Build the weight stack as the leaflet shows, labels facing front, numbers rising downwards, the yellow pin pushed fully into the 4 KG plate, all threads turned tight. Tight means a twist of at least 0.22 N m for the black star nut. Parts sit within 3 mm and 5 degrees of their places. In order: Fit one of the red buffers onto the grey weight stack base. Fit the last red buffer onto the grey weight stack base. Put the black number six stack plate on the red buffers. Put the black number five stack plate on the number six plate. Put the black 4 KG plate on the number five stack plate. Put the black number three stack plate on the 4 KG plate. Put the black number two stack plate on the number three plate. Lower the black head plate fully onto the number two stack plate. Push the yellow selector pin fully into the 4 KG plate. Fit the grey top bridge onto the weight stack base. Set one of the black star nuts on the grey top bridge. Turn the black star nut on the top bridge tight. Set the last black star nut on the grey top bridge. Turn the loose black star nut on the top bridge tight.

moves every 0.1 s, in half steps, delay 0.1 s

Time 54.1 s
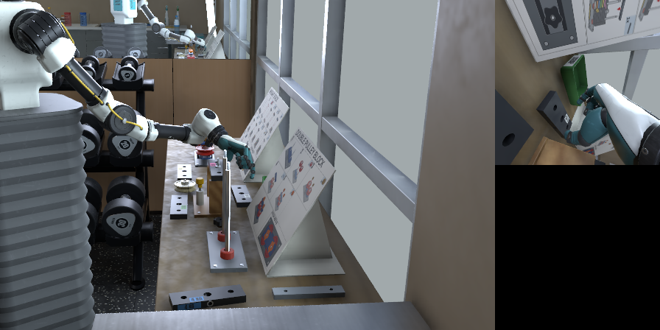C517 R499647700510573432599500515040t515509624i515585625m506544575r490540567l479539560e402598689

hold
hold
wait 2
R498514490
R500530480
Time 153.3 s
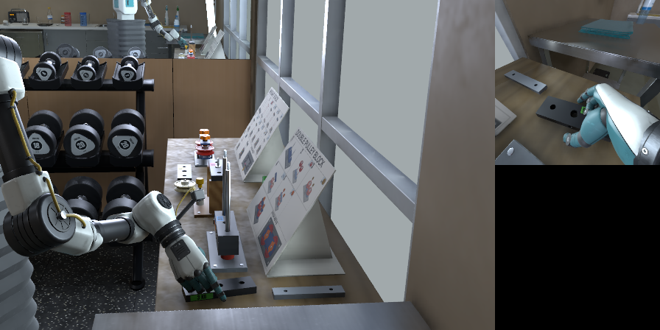C517 R487660541554583516528500404048t515504624i515590626m506544574r490541564l479538559e409604495

R500488500r501498503
R500466500
R496444508498496496500r500499500l501500500
R486430522494490490500r500501498l500500499
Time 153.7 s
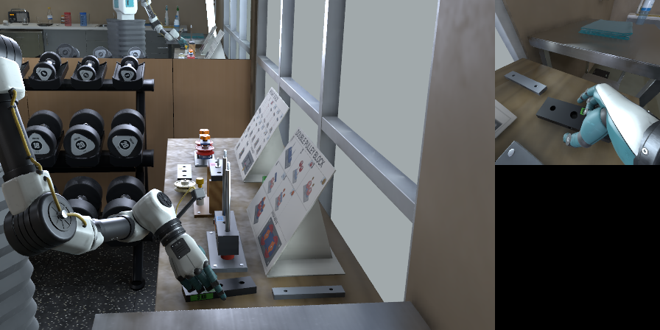C517 R487658541554583516528500404048t515504624i515590626m506544574r490539569l479539561e410603494

R473428539490484484500l500500498
R461428553488480478500r500500498
R457434557488480478500r500500499
R461444551492484480500
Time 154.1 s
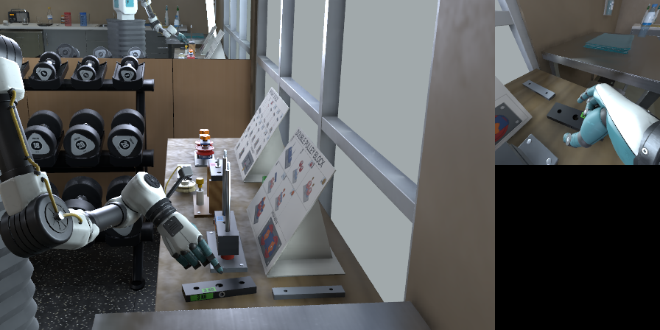C517 R483645547560578517536492407048t515504624i515590626m506544574r490540567l479539560e406604494

R473460537496490486500
R488480520
hold
hold
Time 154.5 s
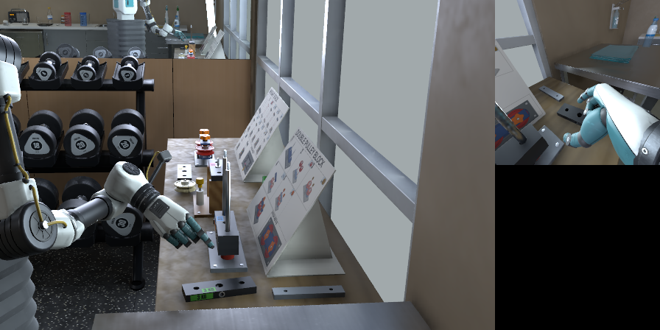C517 R478636554566573519542485411048t515504624i515590626m506544574r490540566l479539559e399608498

hold
hold
hold
R498498504
R498500504
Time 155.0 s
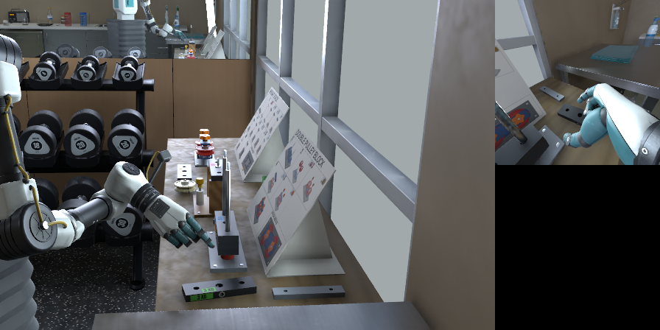C517 R478637554566573519542485411048t515504624i515590626m506544574r490540566l479539559e399608498

hold
hold
hold
B501501497
B504503487
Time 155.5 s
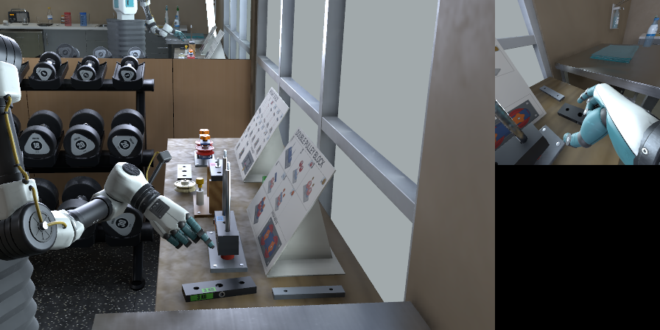C517 R478637554566573519542485411048t515504624i515590626m506544574r490540566l479539559e399609498

B508507472
B513511457
B516515444
B519517434
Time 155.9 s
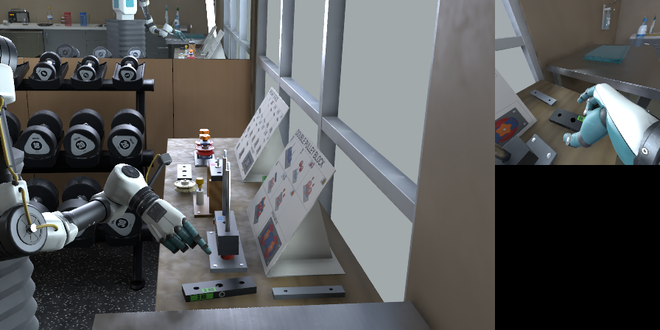C517 R477637546567573513534486407048t515504624i515590626m506544574r490540566l479539559e394609498

B522519426
B523519424
B523519423
B522518427
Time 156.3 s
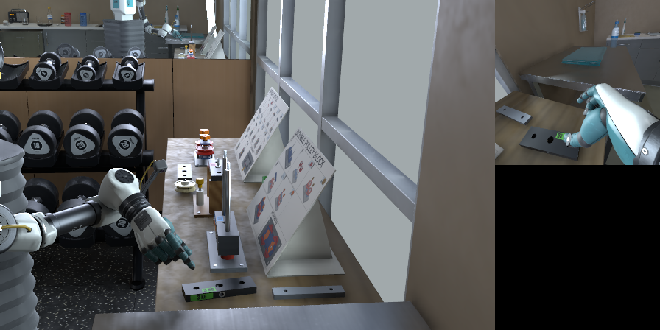C517 R472637528568573499514485402048t515504624i515590626m506544574r490540566l479539559e381609498

B520517433
B517514443
B513511454
B509508469
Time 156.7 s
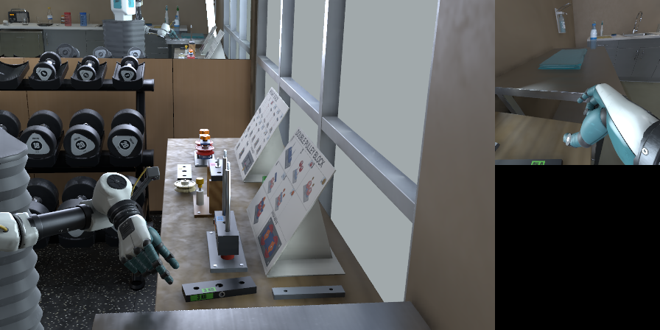C517 R464637514567573487496485401048t515504624i515590626m506544574r490540566l479539559e369609500

B504504485
hold
hold
hold
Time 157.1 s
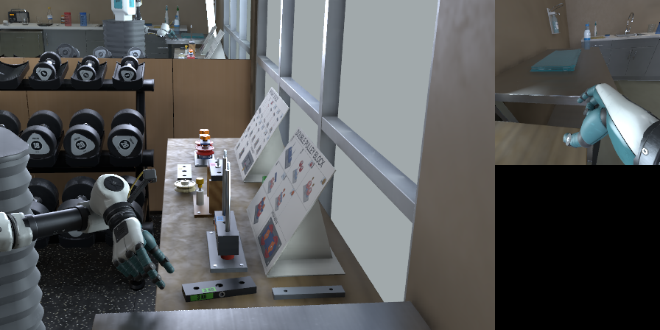C517 R463637510566573484492485401048t515504624i515590626m506544574r490540566l479539559e366608501

hold
hold
hold
hold
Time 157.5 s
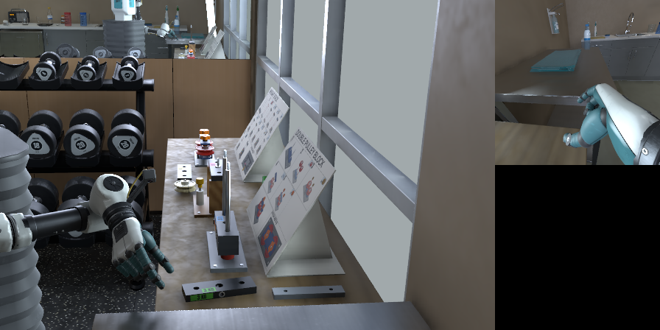C517 R462637510566573484492485401048t515504624i515590626m506544574r490540566l479539559e366609501

hold
R500490504496494508500
R502482506492488516500
R504474510488482524500
R506474514485478528500
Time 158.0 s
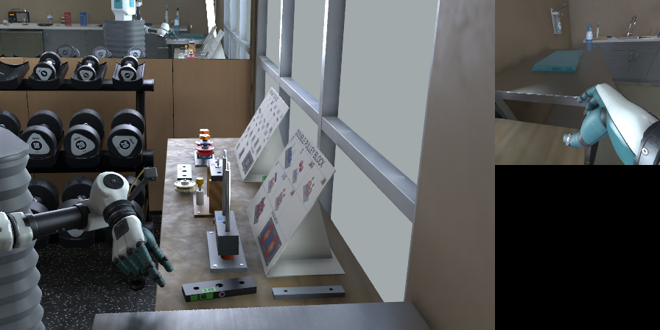C517 R462636511564576485496483402048t515504624i515590626m506544574r490540566l479539559e366608501

R508474518483474530500
R510476520483472530500
R512478522485470528500
R514480524487470528500
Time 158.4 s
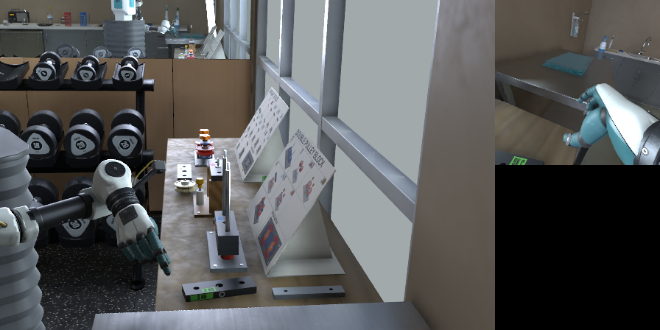C517 R463632513551585486516474405048t515504624i515590626m506544574r490540566l479539559e370607499

R516484524487468528500
R517486526487468528500
R519490526489466526500
R519492526489466526500
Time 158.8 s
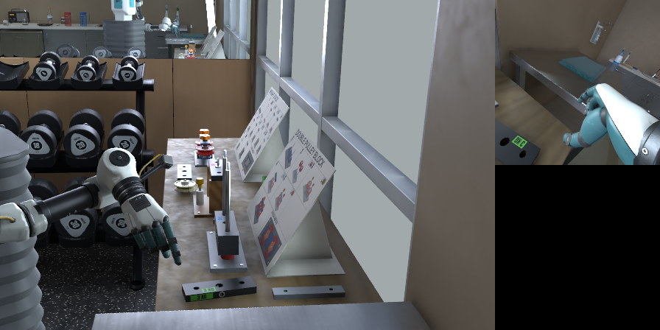C517 R466629518537592487541472413048t515504624i515590626m506544574r490540566l479539559e374607499

R519492526490466524500
R519492526490466524500
R519494526490466524500
R518496524490464524500
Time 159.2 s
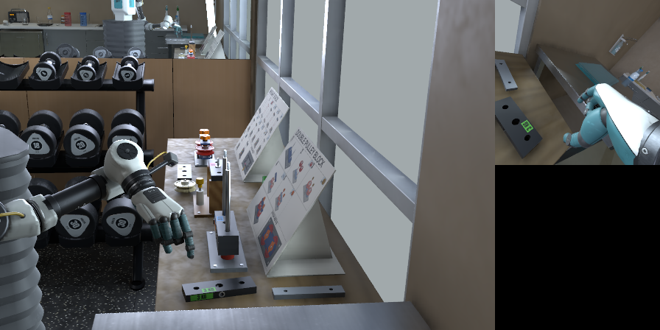C517 R469628522524596488563475427048t515504624i515590626m506544574r490540566l479539559e379606500

R518498524490464522500
R518498522490462522500
R518500522490464520500
R516500520490464520500
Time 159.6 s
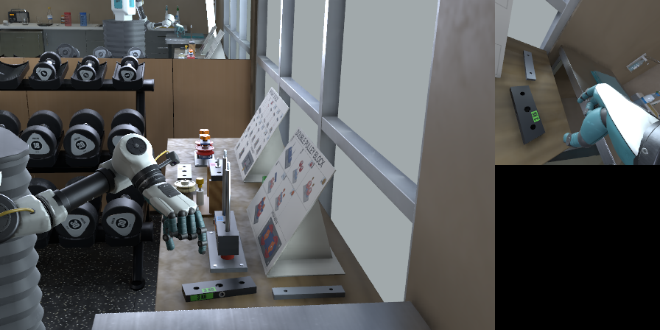C517 R472628526512598485582482446048t515504624i515590626m506544574r490540566l479539559e383605500

R516500522490462520500
R516500520490462520500
R516500520492462520500
R516502518492462520500
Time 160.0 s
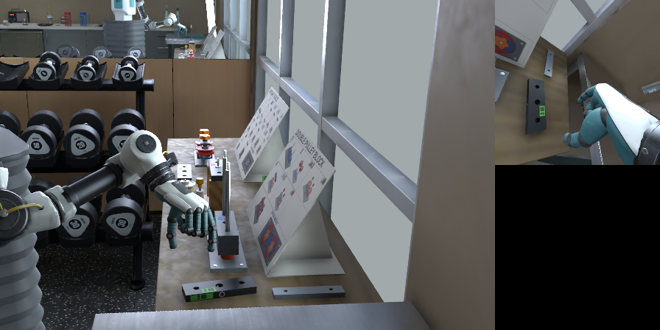C517 R475629530503598480595491469048t515504624i515590626m506544574r490540566l479539559e387604500

R516502516492460518500
R514502516492462516500
R512502516492460516500
R512502516494460516500
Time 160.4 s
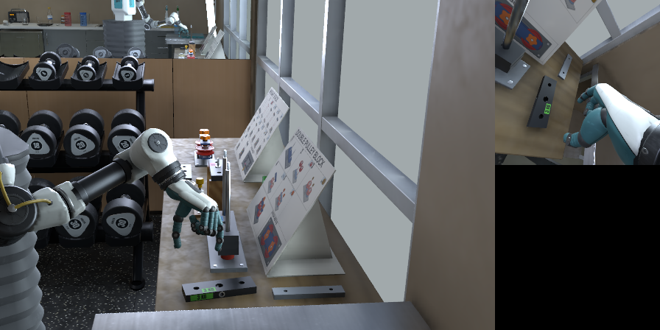C517 R478630532497596474600502495048t515504624i515590626m506544574r490540566l479539559e392602500

R512502512494460516500
R512502512494460516500
R510504512494460516500
R510504512496460514500
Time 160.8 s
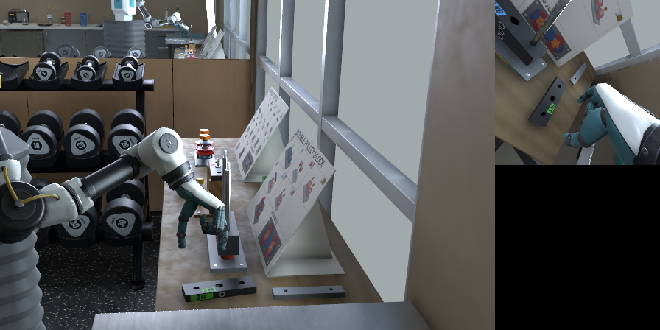C517 R480631535494595468597513521048t515504624i515590626m506544574r490540566l479539559e396600499

R510504510496460514500
R510502510496458512500
R508502508498458512500
R508504508500458512500
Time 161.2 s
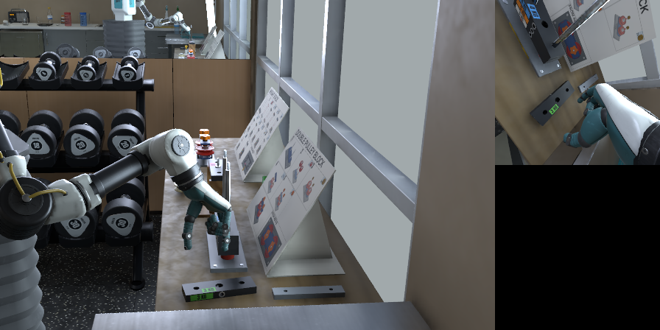C517 R482632536495593463586523546048t515504624i515590626m506544574r490540566l479539559e400598499

R508504506500458512500
R506504506500458510500
R504504506502458510500
R504504506504458510500
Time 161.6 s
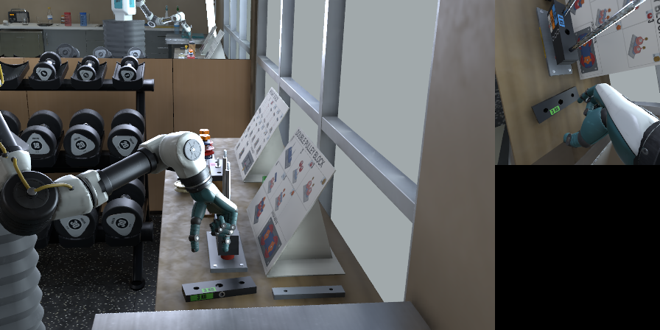C517 R484633537498592461568530567048t515504624i515590626m506544574r490540566l479539559e403594498

R504502506506458508500
R504502504506458508500
R502502504508458506500
R502504504510458506500
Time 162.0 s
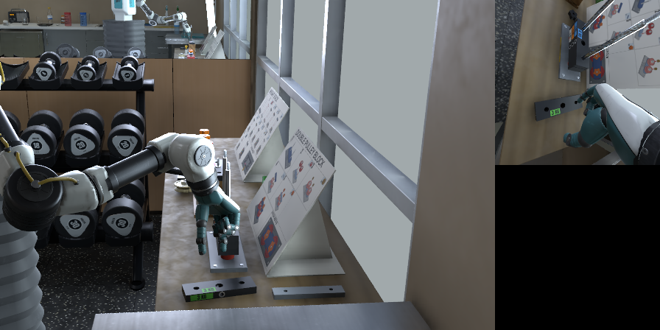C517 R485635538503593464544531584048t515504624i515590626m506544574r490540566l479539559e406591496

R500502502512458506500
R500502502512458504500
R500502502514460502500
R500502502516460502500
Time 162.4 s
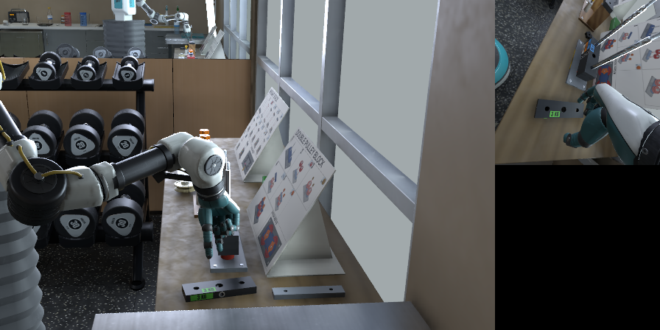C517 R486636539509596472518526595048t515504624i515590626m506544574r490540566l479539559e409587494

R500502502520460502500
R498502500522462500500
R498508500524464498500
R498514498524468496500
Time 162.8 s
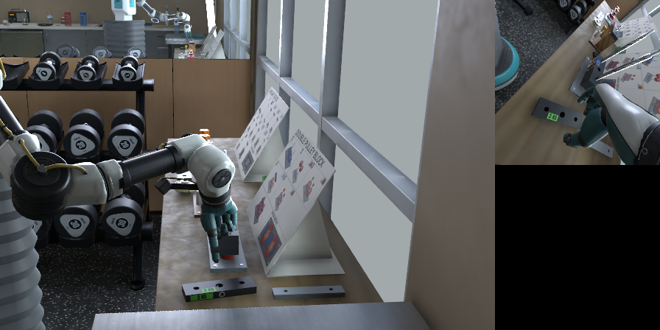C517 R486637540513598487492514599048t515504624i515590626m506544574r490540566l479539559e412584492

R498528500520474496500
R498534500516482496500
R498526502
R498510500
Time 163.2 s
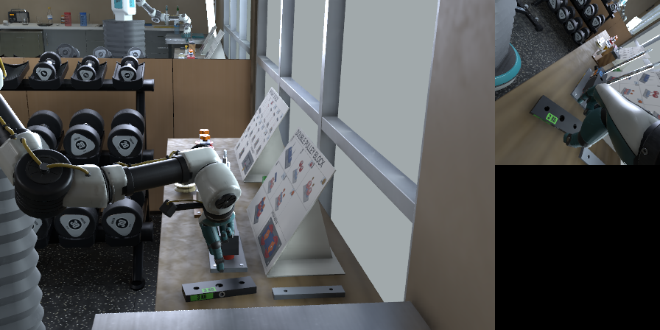C517 R487642540516599503474501597048t515504624i515590626m506544574r490540566l479539559e413584494

hold
hold
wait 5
R498496498
hold
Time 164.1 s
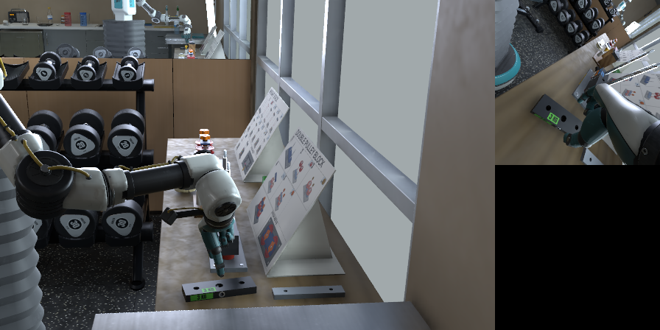C517 R487644540516599505473500596048t515504624i515590626m506544574r490540566l479539559e413584494

hold
hold
R500520506500498498500
R502544510500496498500
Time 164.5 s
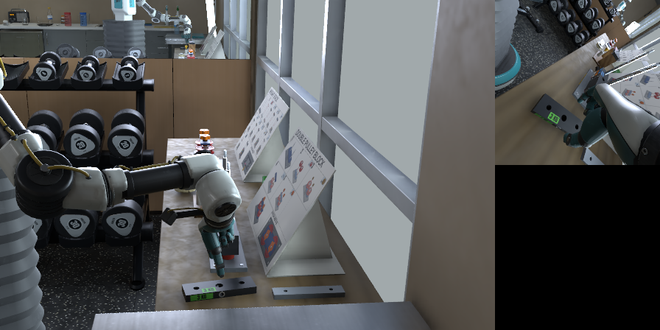C517 R487644539516599505473500596048t515504624i515590626m506544574r490540566l479539559e413584494

R502562512
R506560508
R506552504
R504538502
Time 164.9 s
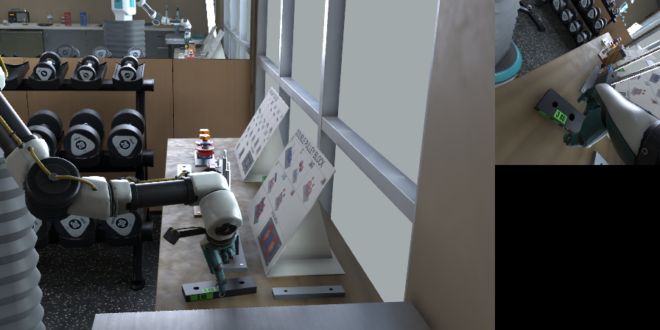C517 R488656541517598505471500596048t515504624i515590626m506544574r490540566l479539559e413589502

R500520502
hold
hold
Rt500506500i500496500
hold
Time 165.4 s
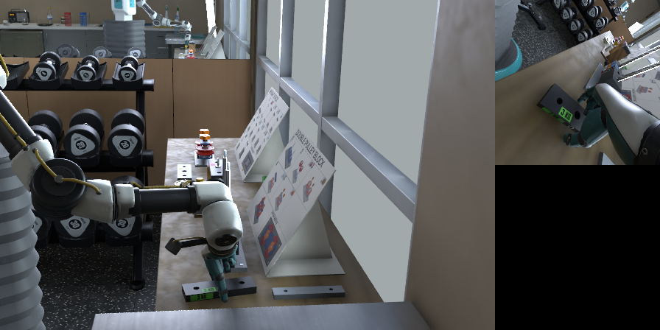C517 R488660541517598505471500596048t515504624i515590626m506544574r490540566l479539559e414591506

Rt500506500i500496500
Rt500505500i500496500
Rt500505500i500496500
Ri500496500
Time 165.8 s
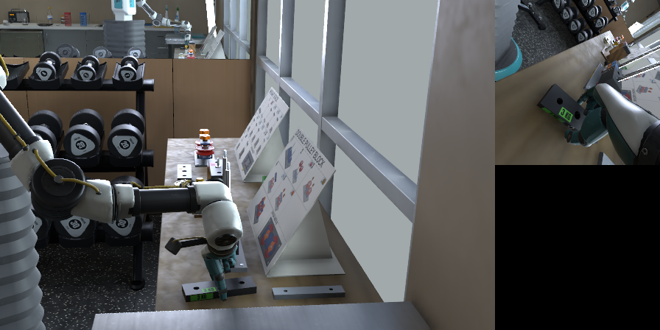C517 R488660541517598505471500596038t515511624i515585626m506544574r490540566l479539559e414591506

Rt500504500i500495500
Ri500495500
Rt500503500i500495500
Rt500503500i500495500
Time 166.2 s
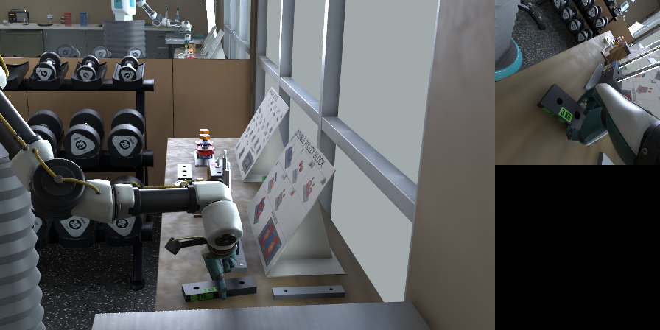C517 R488660541517598505471500596031t515516624i515579626m506544574r490540566l479539559e414591506

Rt500504500i500494500
Rt501504500i501494499
Rt501516497i502482496m500500497r500500498l500500498
Rt503528493i504472492r500500497
Rt503531492i504470491m500500497l501500497
Rt502531491i504469491m500500497r500500497
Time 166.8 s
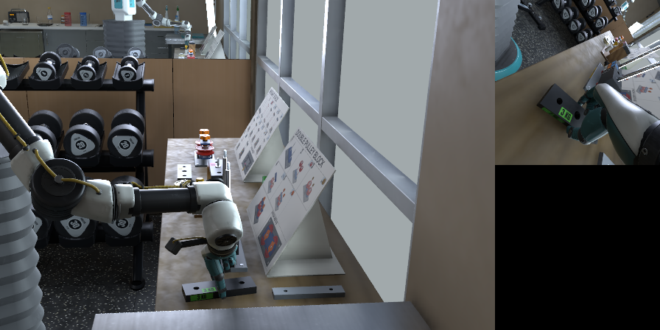C517 R488660541517598505472500596026t515519624i515575625m506544572r491540564l479539558e414591506

Rm500500497r500500497l501501498
Rm500500497l500500498
Rm500500497r500500497l500500498
hold
R498488502m500500497r499500497l500501498
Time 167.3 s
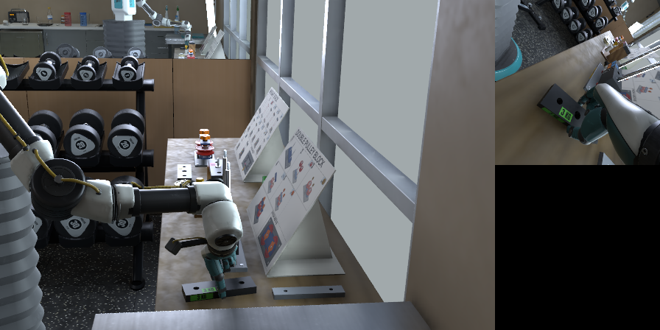C517 R488660541517598505471500596025t515519624i515575625m506544567r491540561l479540555e414591506

R498472502
R498452502m500500497r500501498l500501498
R500428504498502500500
R492414512492506502500
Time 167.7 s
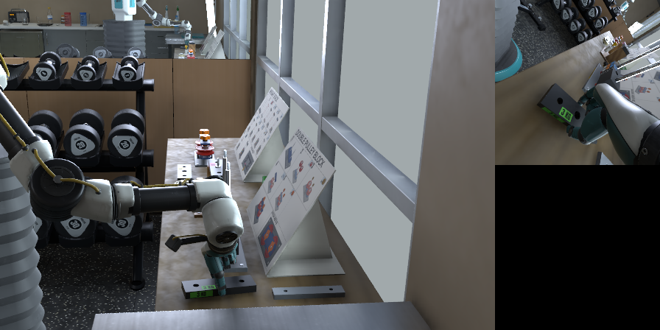C517 R488657541517598505472500596025t515519624i515575625m506544564r490540558l478541552e414590504

R484412522486514504500m500501499r499501499l500501499
R473420533482520506500
R467434539480524506500
R461442545478528506500r500502499
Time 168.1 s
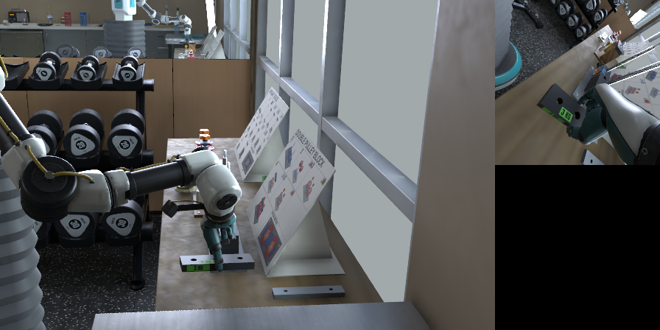C517 R486643544514599496479507598025t515519624i515575625m506544563r490541557l478542551e412588498

R457450545478532502500
R457456543480536500500
R461460541482538496500
R465462539486540494500
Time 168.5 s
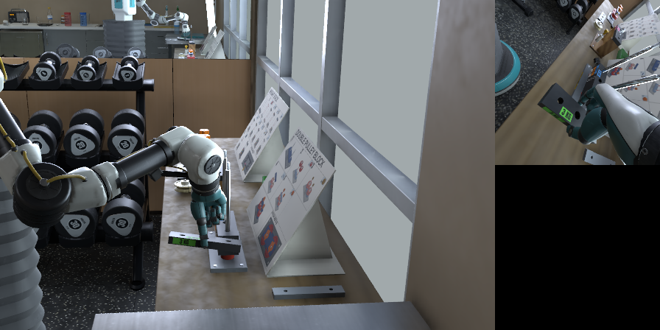C517 R479635551510597479499521598025t515519624i515575625m506545562r490543556l478542551e408592499

R471464535490542492500
R477466532492542490500
R481464530494542490500
R483462530496540490500
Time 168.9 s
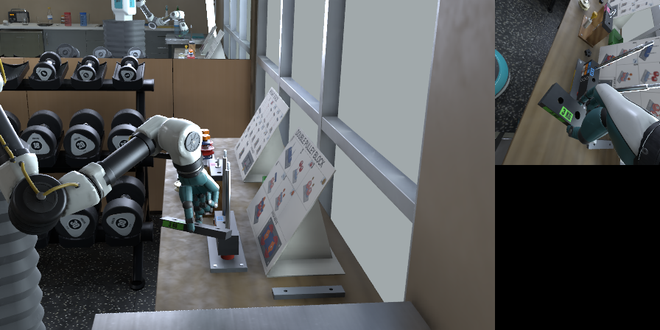C517 R473629558508595470526527592025t515520624i515575625m506545562r490543556l478542551e403599507

R485460528498542488500
R487462526500542488500
R490460524502542488500
R490458524502540490500
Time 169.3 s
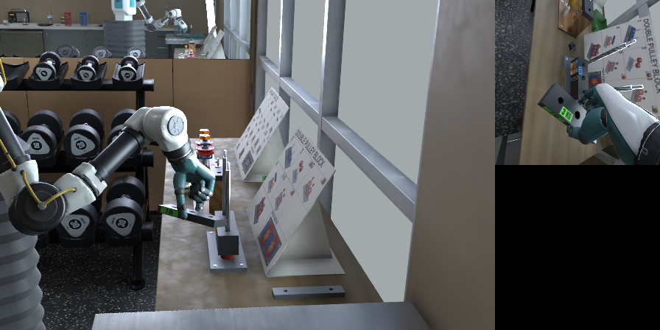C517 R471624562505594467553526581025t515520624i515575625m506545562r490543556l478542551e399606518

R490456524504540490500
R492454524504540490500
R492452524506542490500
R491450526506542490500
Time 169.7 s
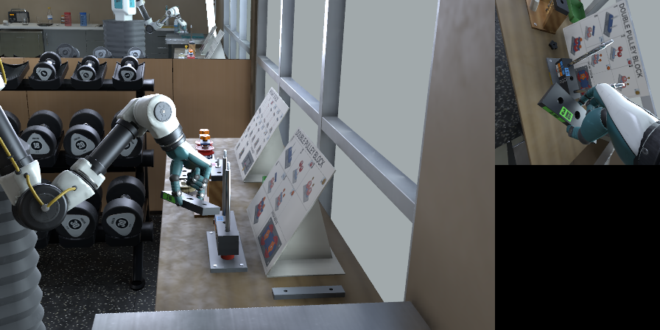C517 R470617567503595469574519564025t515520624i515575625m506545562r490543556l478542551e396609531

R491448526508542490500
R493444528508540490500
R495438528508540490500
R497434532510540490500
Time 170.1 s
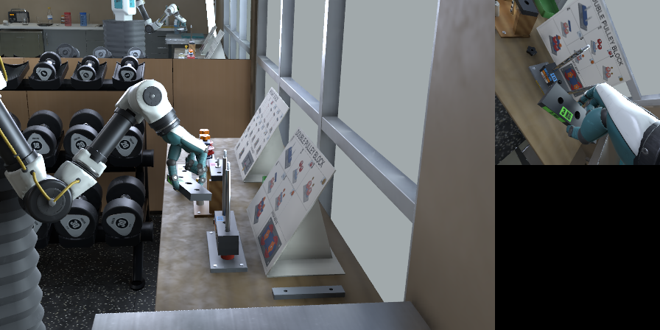C517 R469609572500596474590511542025t515520624i515575625m506545562r490543556l478542551e394610547

R499428534510540490500
R503428534510534490500
R511434532508526490500
R514450524504516492500
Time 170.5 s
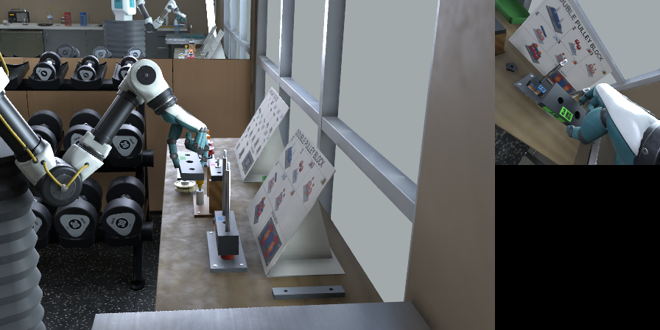C517 R469597578500598480598503518025t515520624i515575625m506545562r490543556l478542551e395605563

R508470512502508496500
R500484504
hold
hold
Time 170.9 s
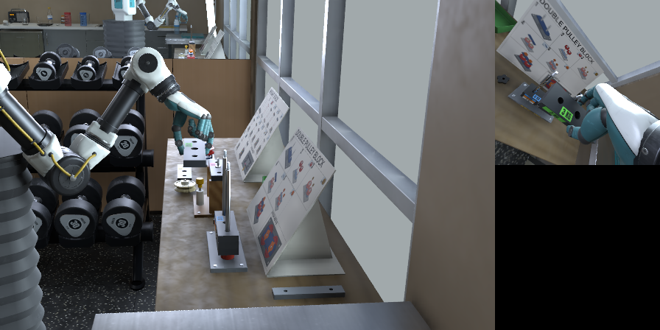C517 R471592581502598483599500510025t515520624i515575625m506545562r490543556l478542551e397602568

hold
hold
hold
hold
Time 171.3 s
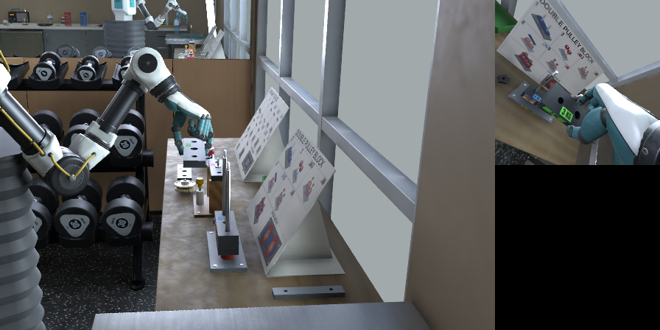C517 R471592581502598483599500510025t515520624i515575625m506545562r490543556l478542551e397602568

hold
R494492500
hold
hold
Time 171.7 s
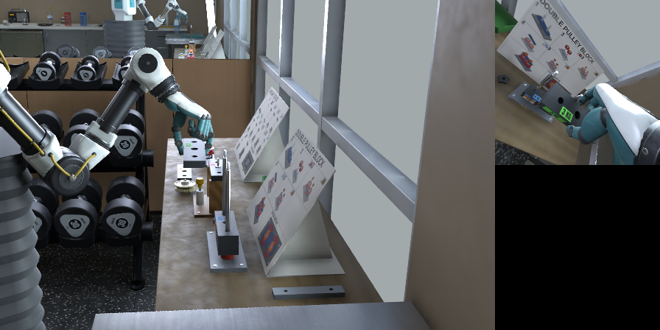C517 R471592581502598483599500510025t515520624i515575625m506545562r490543556l478542551e397602568

hold
R520488514498500500500
R543488529496500500500
R563486539494498498500
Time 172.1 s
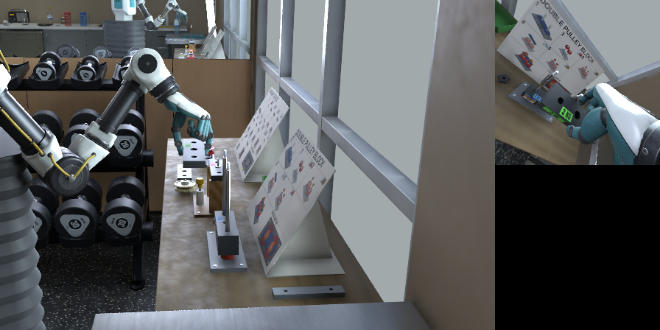C517 R472592581502598482599500510025t515519624i515575625m506545562r490543556l478542551e397602568

R565488541494498498500
R557488535
R547490529496500498500
R532498521
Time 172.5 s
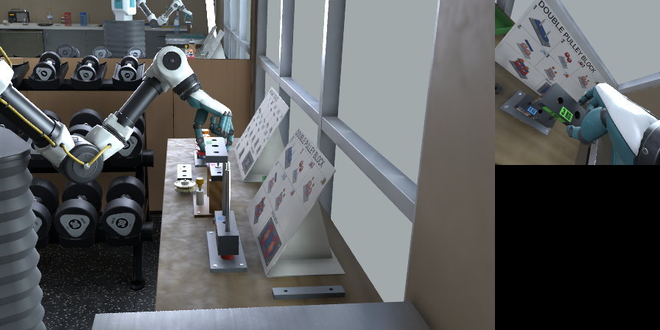C517 R485592589502598479599500511025t515519624i515575625m506545562r490543556l478542551e405596572

R520508514
R506516508
R500518502
R496516502
